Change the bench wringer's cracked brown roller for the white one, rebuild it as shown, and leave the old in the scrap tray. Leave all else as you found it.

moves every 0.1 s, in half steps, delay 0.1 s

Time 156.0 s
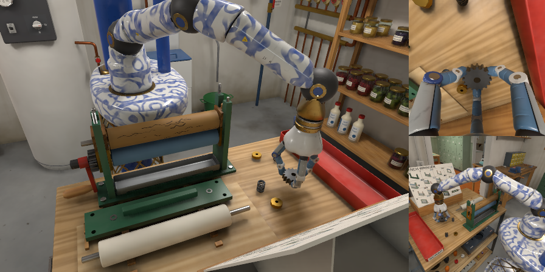C532 R563619388499600501580501440040t500472646i525515646m476514647e494524420

R497532497
R496514499
R498506500
hold
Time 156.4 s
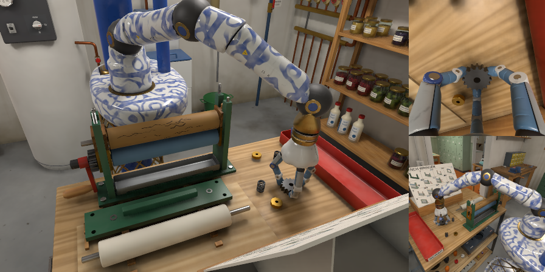C532 R563626387500600500580500440040t500472646i525515646m476514646e496528419

R498506500
hold
hold
Rt500486500i506503499m496503499
Rt500483500i509505500m491505500
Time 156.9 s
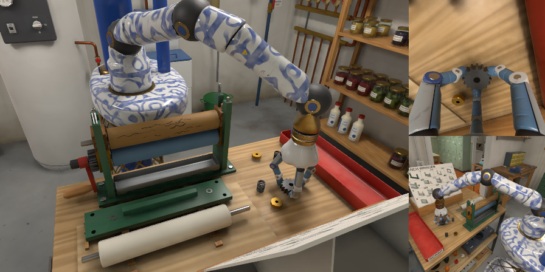C532 R563626387500600500580500440040t500471646i525514646m476514646e496528419

Rt500483500i510506500m490506500
Rt500482500i512509501m488508501
Rt500491500i513510501m486509501
Rt500504500i515511501m484510501
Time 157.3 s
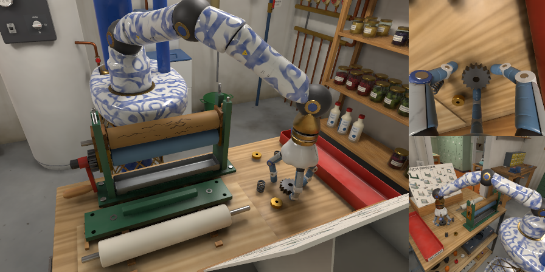C532 R563626388500600500580500440072t500449646i535521645m466520646e496528419

hold
hold
hold
R498498500t500507500i488491500m515491500
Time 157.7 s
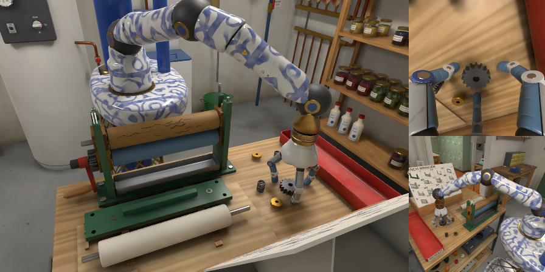C532 R563626387501600500580500440082t500456646i544527646m456526646e496528419

R498486500m516490500
R498462500500498500500i489492500m513492500
R496440501500492500500t500500501
R486420507500482502500t500498501i499499500m501499500
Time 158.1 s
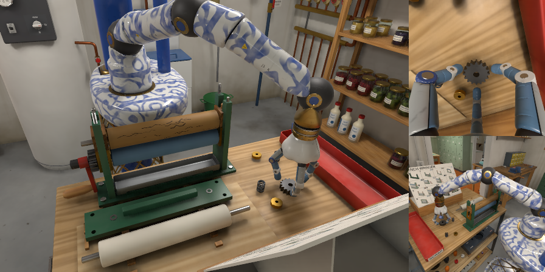C532 R562618388500600500581500442057t500462646i532519646m470518647e494524419

R476404513500472502500t500497500
R469398517502468500500t500498500
R465398518502466500500
R465400518501466502500e452440511
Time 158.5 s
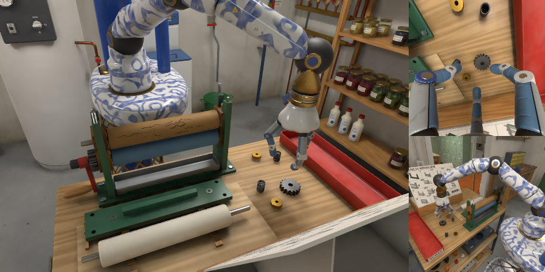C532 R557600390501600500591499459059t500459647i532518646m470517647e488512421

R464400520501466502500
R462402521502468500500
R457404524501468502500
R454406526501466502500
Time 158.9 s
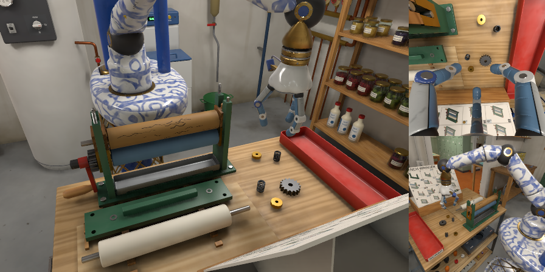C532 R548576395501600499599499486059t500459647i532518646m470517647e474495427

R450410529503464503500
R436426536503464503500
R423444545502464500500
R414466549502464500500
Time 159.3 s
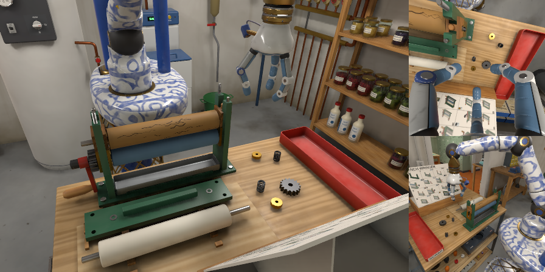C532 R537561401500600499600500509059t500459647i532518646m470517647e465486432

R411488550501464502500
R428516542503466503500e449470547
R447538530503472503500
R472538514501484502500
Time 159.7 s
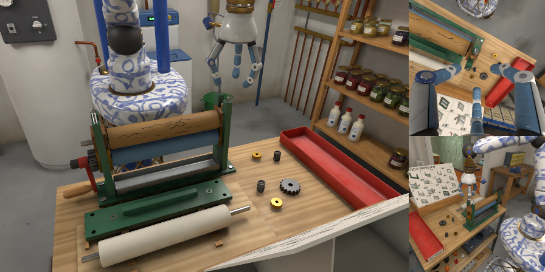C532 R520561411500600499594500534059t500459647i532518646m470517647e451475445

R491524504502494500500
R500512502
R500504500
hold
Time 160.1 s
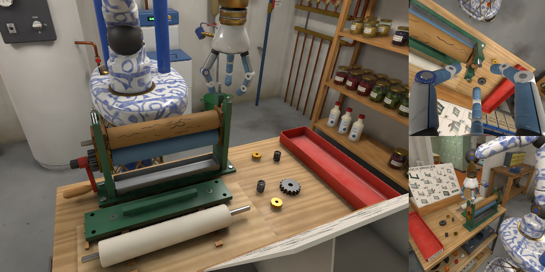C532 R518566412500600500592500539059t500459647i532518646m470517647e449475446

hold
Rt500501500i489493500m511493499
Ri491495503m509495503
Rt500501500i490495503m510495502
Ri490495502m511494501
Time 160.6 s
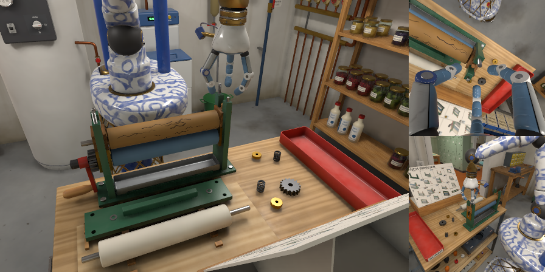C532 R518566412500600500592500539048t500460647i526514647m476513647e449475446

Ri487493499m513492498
Ri487493498m510494498
hold
hold
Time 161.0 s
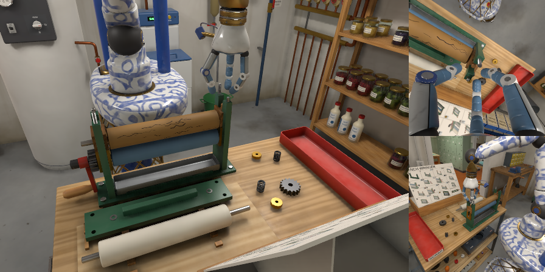C532 R518566412500600500592500539027t500460647i511507648m490506647e449475446

hold
R500512500500500498500
R500528498501500496500
R502544499501500494500
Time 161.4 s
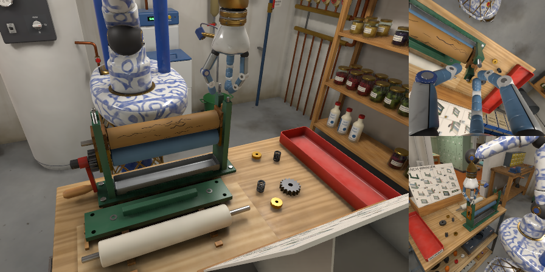C532 R518567412501600500592499539024t500460647i508505647m491505647e449475446

R502550500
R498536500500500498500
R496518499
R496506499
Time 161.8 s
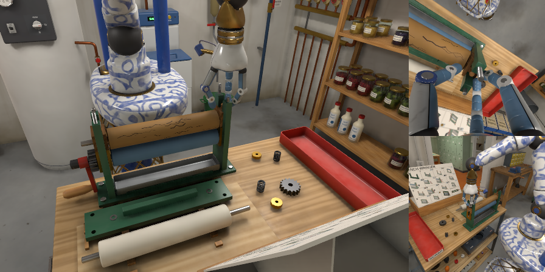C532 R518576412503600502592497539023t500460647i508505647m491505647e450477442

hold
Ri501500499m500499500
Rm500498500
hold
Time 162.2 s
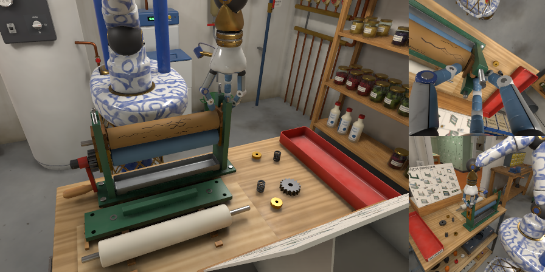C532 R518577412503600502592496539023t500460647i508505646m492506647e450477442

Rm500497499
Rt500505500i497498501m505497500
hold
Rt500505500i496498500
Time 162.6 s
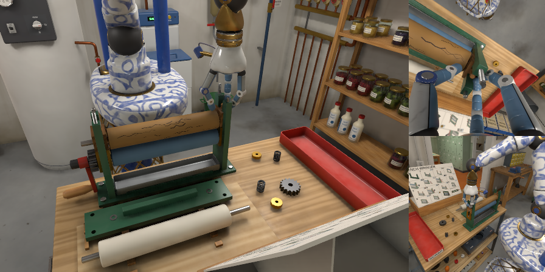C532 R518577412503600501592496539020t500463647i508505647m493505647e450477442

Rt500505500i496498499
Rt500505500i496498499
Rt500505500
Rt500505500
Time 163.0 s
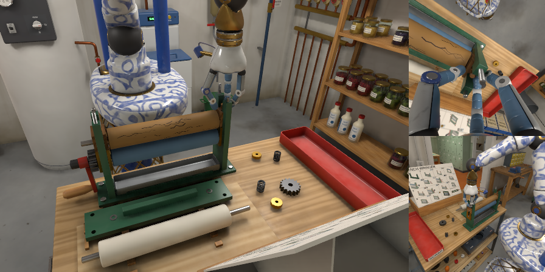C532 R518577412503600501592496539015t500468647i507504648m494504648e450477442

Rt500505500
Rt500505500
Rt500505500
Rt500505500
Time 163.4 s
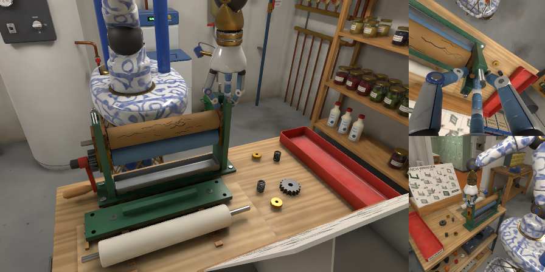C532 R518577412503600501592496539011t500475647i506504648m494504648e450477442

Rt500505500
Rt500507497i490494494m511493493
Rt500520489i473485478m528484477
Rt500531480i462478459m539477458
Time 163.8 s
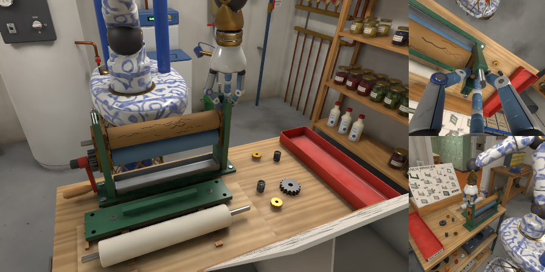C532 R518577412503600501592496539007t500479647i506503648m494504648e450477442

Rt500533476i460477452m540476451
Rt500533478i460478453m540477452
Rt500530480i462479457m539478456
Ri461479457m539478455
Rt500532478i460478453m540477452
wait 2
R500492498
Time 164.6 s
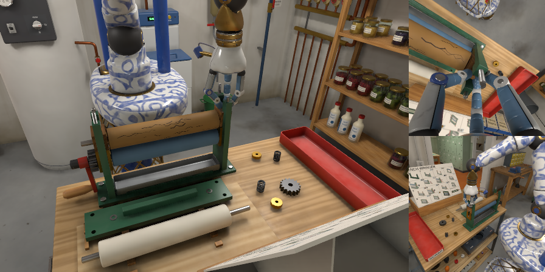C532 R518577412503600502592496539002t500482645i505501646m496502647e450477442

R500484498
R500468500
R500452500
R500446500
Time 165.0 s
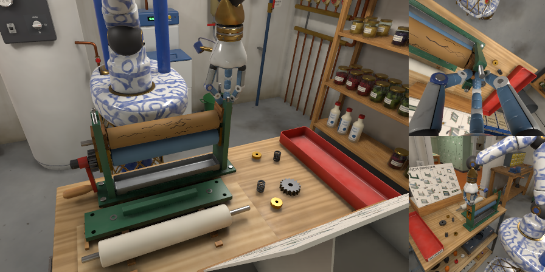C532 R518571412504600501592496539002t500483644i505500646m496501646e449475445

R500446500t500531479
R500448500t500527484i463482463m537480461
R500444500t500519489i470489473m532481467
R504430499t500523486i473488472m524473466
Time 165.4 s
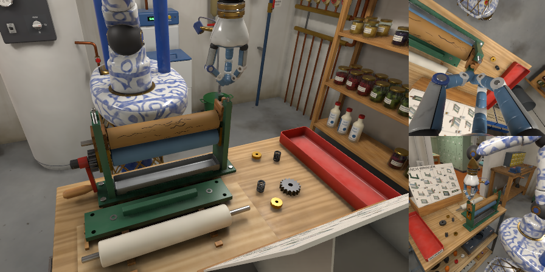C532 R518561412504600501592496539011t500492640i483488628m512503639e448474448

R515422499t500486509i527518527m478504515
R547442493502500499500t500487511i531521533
R560476490t500490509
R537498493t500502502
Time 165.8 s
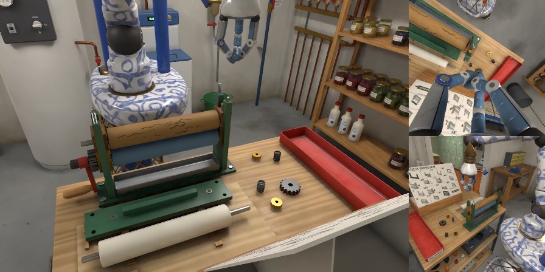C532 R524547411504600502592495539005t500486646i489492637m502504646e449474449

Rt500509500
Rt500510497i506504504m505492495
Rt500508497i508504505m503492496
Rm502491497
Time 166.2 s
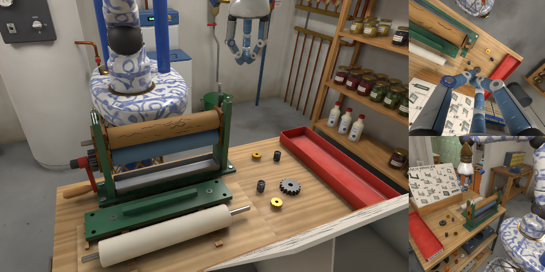C532 R527547411504600502592495539003t500489648i492497640m498509647e452476445

Rt500507497i507503505m503491497
Rt500485498i516508507m494496499
Rt500486498
Rt500483499
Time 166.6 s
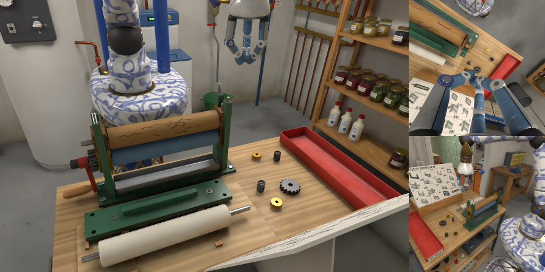C532 R527547411504600502592495539006t500479647i501499643m493509648e452476445

Rt500481500
hold
hold
hold
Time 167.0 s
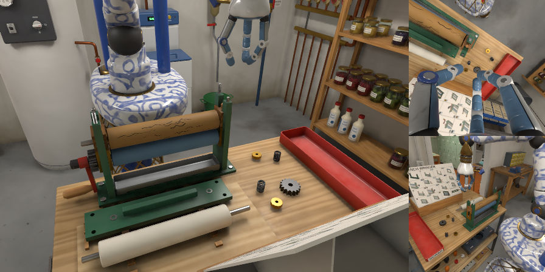C532 R527547411504600502592495539022t500462647i508505646m492505647e452476445

hold
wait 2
R489508501500500502500
R479522503
R466540506497500503500
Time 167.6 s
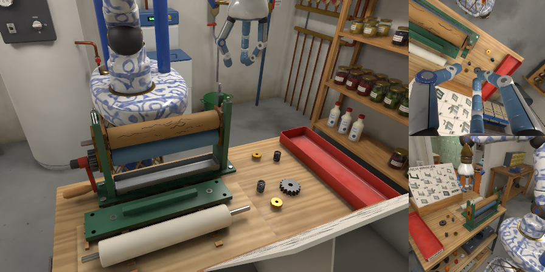C532 R526548411504600502592496539023t500460647i508505647m492505647e451475445

R457556508496500507500
R466562506
R481558501
R492542500500500502500
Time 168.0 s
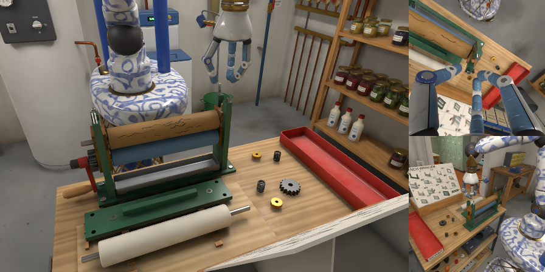C532 R518561412500600500592500539023t500460647i508505647m492505647e449474448

R498526501
hold
R500502500
hold
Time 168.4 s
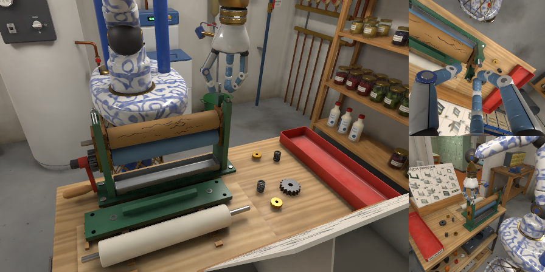C532 R518566412500600500592500539023t500460647i508505647m492505647e450475447

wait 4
R500506500500500498500
R502516500501500496500
R504532501501500496500
R504544501501502494500
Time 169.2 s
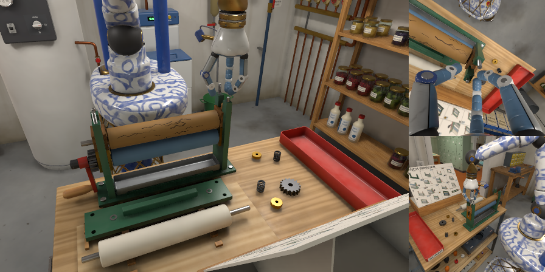C532 R518568412501600501592499539023t500460647i508505647m492505647e450475446

R502544500
R498536500500500498500
R498522500
R498508500
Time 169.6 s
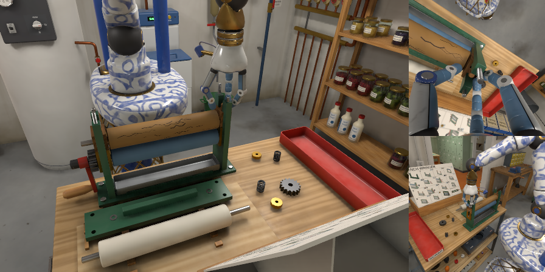C532 R518577412503600502592496539023t500460647i508505646m492505647e451477442

R496504499i502501501
hold
Ri504501502
Ri505500502m499500501
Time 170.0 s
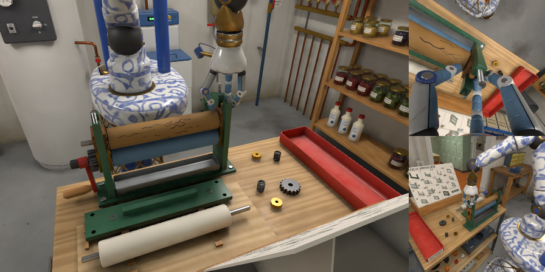C532 R518577412504600501592496539023t500460647i507505646m492505646e450477442

Rt500503500i499498500m502499500
Rt500505500i497497500m504497500
Rt500505500
Rt500505500i497498501
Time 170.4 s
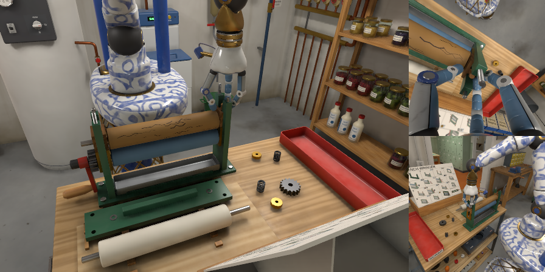C532 R518577412504600501592496539018t500464647i507504646m493504647e450477442

R498504500t500505500m501500499
Rt500505500m501500499
Rt500505500
Rt500505500
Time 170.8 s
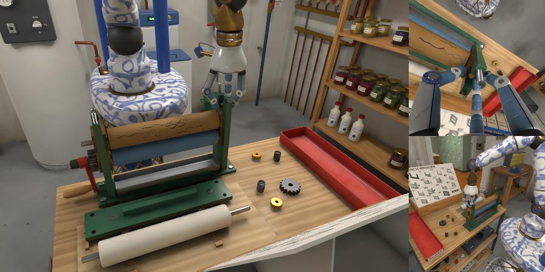C532 R518577412504600501592496539014t500470647i505503647m492504647e450477442

Rt500505500
Rt500505500
Rt500505500
Rt500501500i498498499m503499499
Rt500515493i481488486m520489486
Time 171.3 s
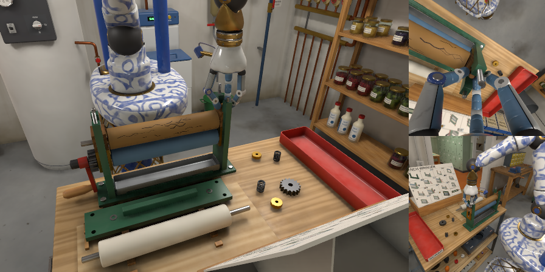C532 R518577412504600501592496539010t500476647i505504647m492504647e450477442

Rt500528484i467480468m534481469
Rt500536476i460478453m541478453
Rm539479455
hold
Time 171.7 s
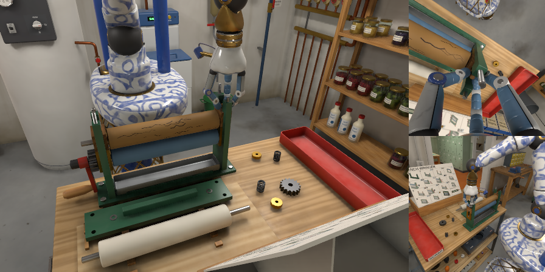C532 R518577412503600501592497539005t500478646i504501645m495501646e451477442

Ri461479455
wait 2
R500494498
R500486498
R500470500
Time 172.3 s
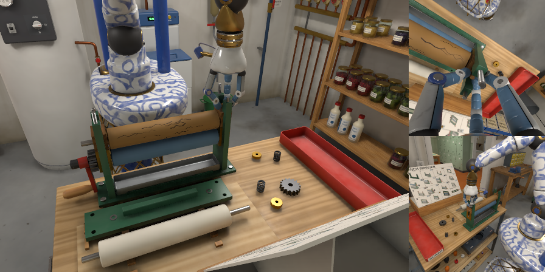C532 R518577412503600501592497539005t500478646i504501645m495501645e450477442

R500454500
R502448499
R502448499m538481457
R502448500m537481458
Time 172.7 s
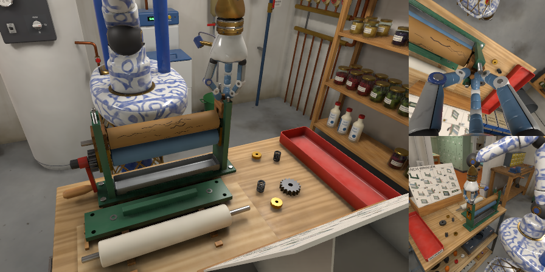C532 R518569412503600501592497539004t500477646i503501645m496500644e449475446

R501444502
R502434500
R510426500
R540436496502500499500
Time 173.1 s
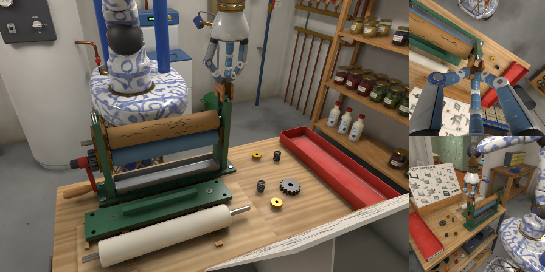C532 R518557412503600501592497539003t500479645i503500645m495499644e448473451

R573456489
R593488484500500498500
R598520487t500533479
R587552491500500498500
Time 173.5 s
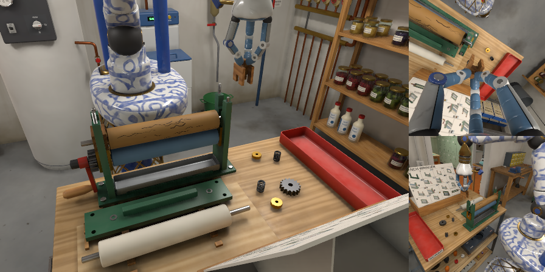C532 R534549410504600502592495539003t500480645i503500645m494499645e459480439

R572578491
R560592492499500496500e546546456
R553596493
R551596492
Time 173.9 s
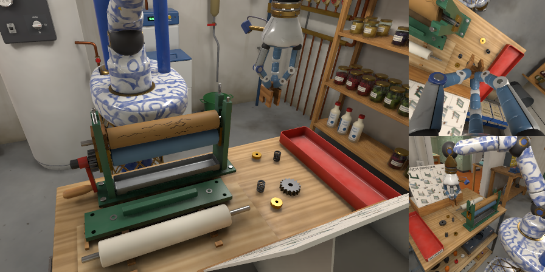C532 R549566408505600503592494538003t500480645i503500645m494499645e470491429

R551598494
R551598494
R551596494499500496500
R551596492
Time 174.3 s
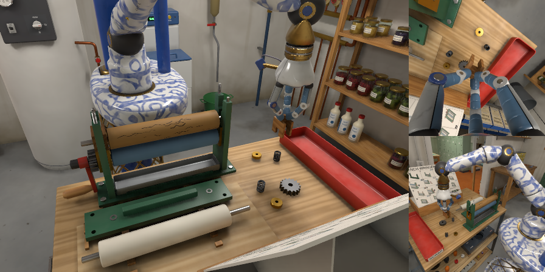C532 R559584407505600503592494539003t500480645i503500645m494499645e479500425

R549596492
R540596496
R526588496499500498500
R513562499
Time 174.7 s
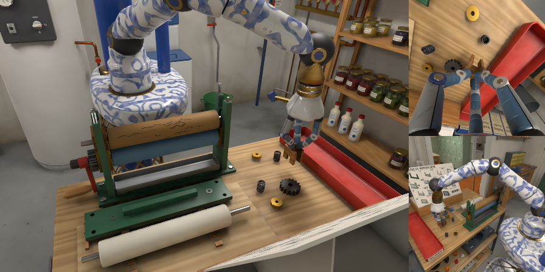C532 R570608406506600503592493538003t500480645i503500645m494499645e492517421

R504534499
R500516500500500498500
R498508500
hold
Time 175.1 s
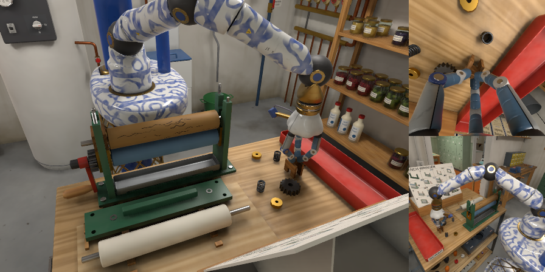C532 R571615406507600503592492538003t500480645i503500645m494499645e493520421

R500504500
hold
hold
Rt500516491i473486476m527489479
Rt500481499i505505502m497506502
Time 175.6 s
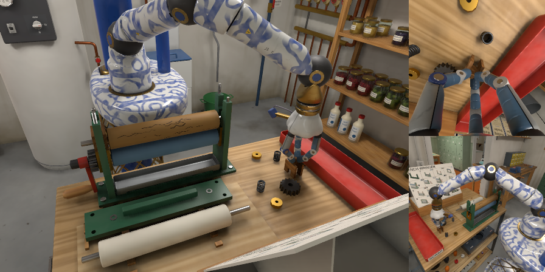C532 R571615406508600503592492538003t500480645i503500645m494499645e493520421

Rt500482498
Rt500481498
Rt500489500i504505501
Rt500498502i506506502
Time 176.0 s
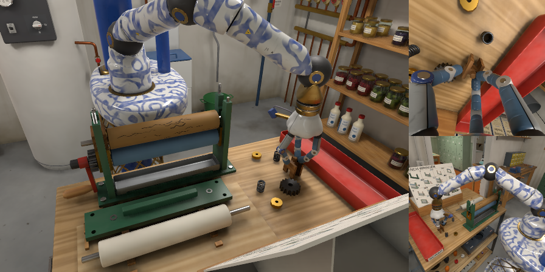C532 R571615406508600503592492538021t500460643i506504646m492503646e493520421

Rt500503503i508506503m499504502
Rt500505501i508505503m498505502
Rt500503501i507502504m497505503
Rt500502500i506499504m495503503
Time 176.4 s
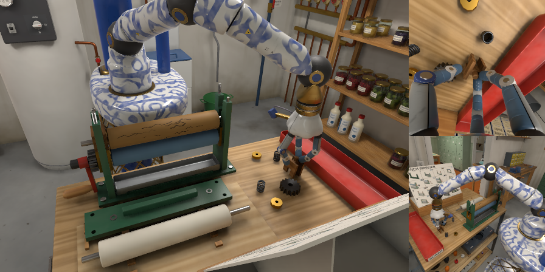C532 R571615405508600503592491538024t500462645i509509647m493507646e493520421

Ri505495503m493501503
Ri505492502m492499503
Ri505491501m492499502
R500500502i505493500m494500501
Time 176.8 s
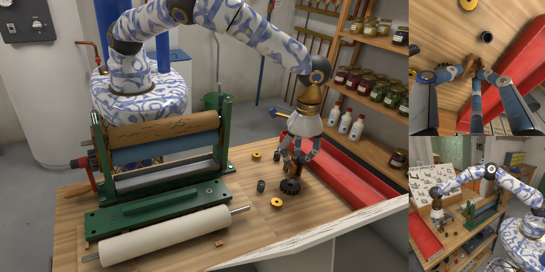C532 R571615406508600503592491538022t500463645i509503647m490504647e493520421

R500490500i505497499m497501500
R500468500i503504499m501502499
R498444500t500499501i498507500m504501499
R480424497i497506500m504500499e471458501
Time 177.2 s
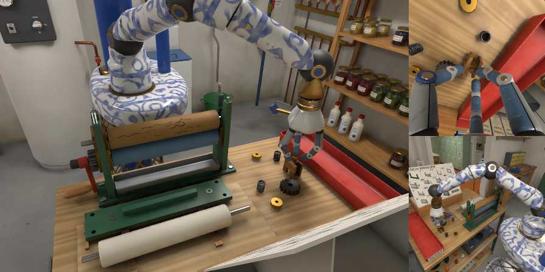C532 R571610406508600503592491538026t500463645i512501646m488505647e492518421

R462410495500500502500t500498501i497503500e456444502
R447406491i498501500
R441408489m501500500
R437408488500500502500
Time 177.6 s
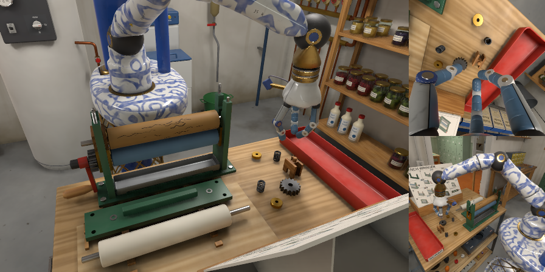C532 R561588404508600502592492539024t500461647i509505647m491505647e480503423

R437408488501500504500
R434410490501500504500
R433414489
R423424487501500504500
